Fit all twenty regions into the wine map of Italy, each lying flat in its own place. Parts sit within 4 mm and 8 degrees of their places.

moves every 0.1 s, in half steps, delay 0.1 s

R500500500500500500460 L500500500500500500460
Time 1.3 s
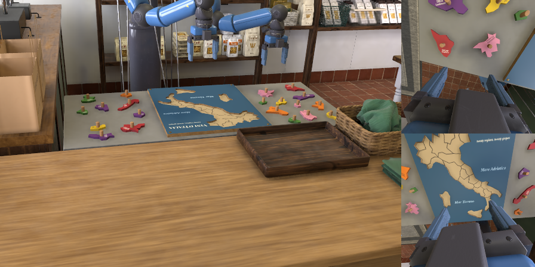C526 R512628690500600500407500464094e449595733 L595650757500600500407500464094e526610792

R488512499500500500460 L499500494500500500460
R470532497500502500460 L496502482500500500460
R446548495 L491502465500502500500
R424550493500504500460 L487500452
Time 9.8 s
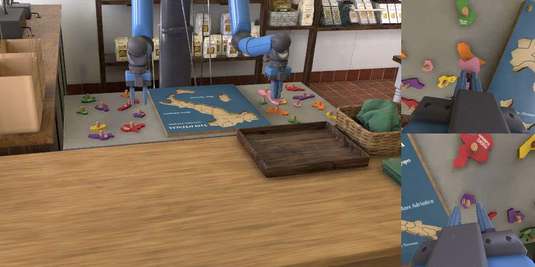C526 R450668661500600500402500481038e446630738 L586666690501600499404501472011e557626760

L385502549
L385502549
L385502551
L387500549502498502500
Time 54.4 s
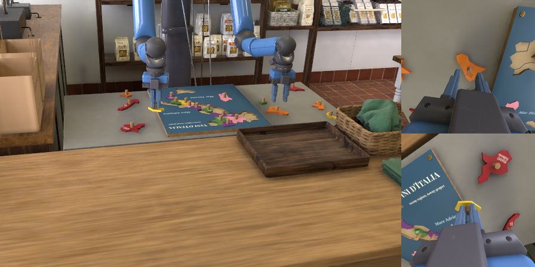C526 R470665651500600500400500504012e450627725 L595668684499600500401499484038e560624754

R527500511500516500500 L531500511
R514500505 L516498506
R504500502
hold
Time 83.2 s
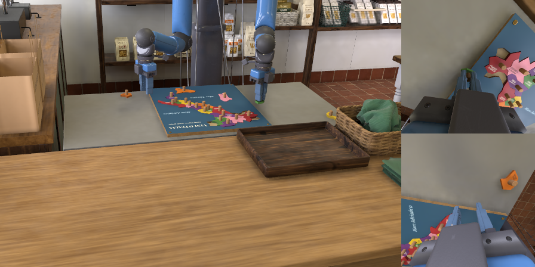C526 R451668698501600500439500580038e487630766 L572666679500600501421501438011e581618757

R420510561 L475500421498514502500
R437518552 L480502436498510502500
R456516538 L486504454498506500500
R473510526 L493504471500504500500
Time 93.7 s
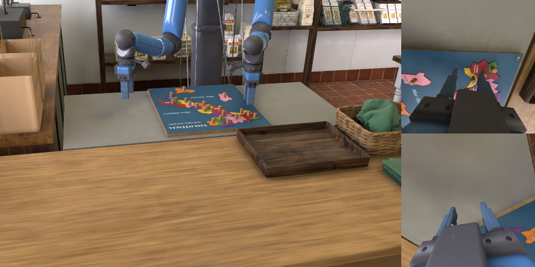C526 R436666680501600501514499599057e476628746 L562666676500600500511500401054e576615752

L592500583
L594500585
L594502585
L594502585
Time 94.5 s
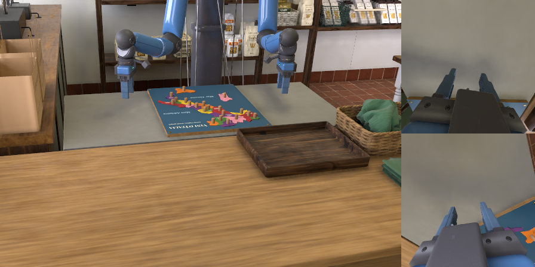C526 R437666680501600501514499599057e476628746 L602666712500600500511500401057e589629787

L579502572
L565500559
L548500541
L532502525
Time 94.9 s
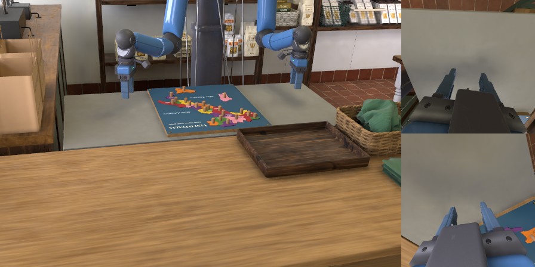C526 R437666681501600500514499599057e476628746 L618666727500600500511500401057e589630797

L515502511
hold
hold
hold
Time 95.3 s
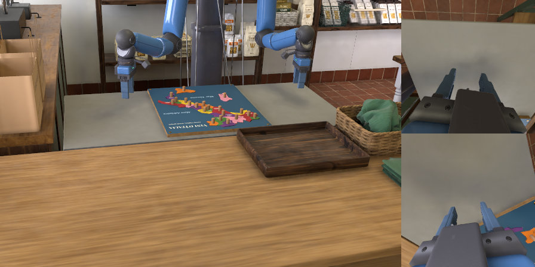C526 R437666680501600501514499599057e476628746 L621666730500600500511500401057e589630799

hold
hold
hold
hold
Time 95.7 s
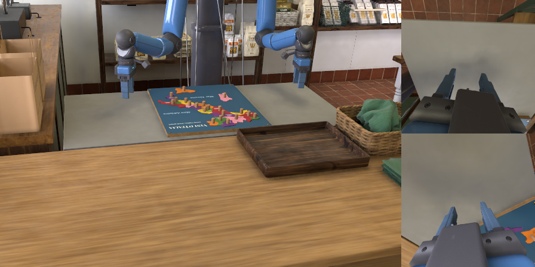C526 R437666680501600501514499599057e476628746 L621666729500600500511500401057e589630799

hold
hold
hold
hold
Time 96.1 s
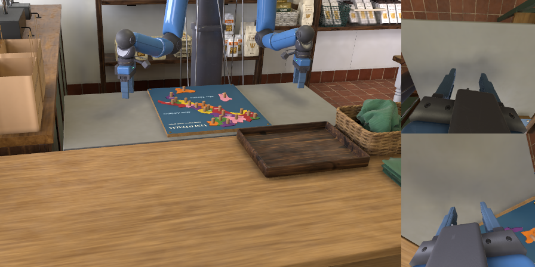C526 R437666680501600501514499599057e476628746 L621666729500600500511500401057e589630799

done
